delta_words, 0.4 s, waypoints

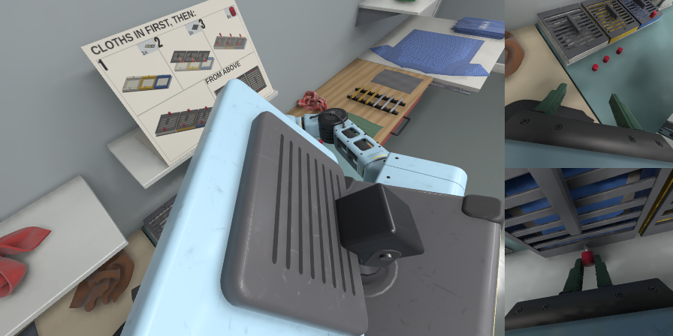R -162 743 767, -47 74 47, -70 1 -72, 21. L -269 667 133, -1 75 66, 100 -1 2, 79. Base. Camera 821, -7 76 65, 100 9 0

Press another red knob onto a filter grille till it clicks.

R down 2 away 1 close 10 L right 0 tipaway 0 B499500500
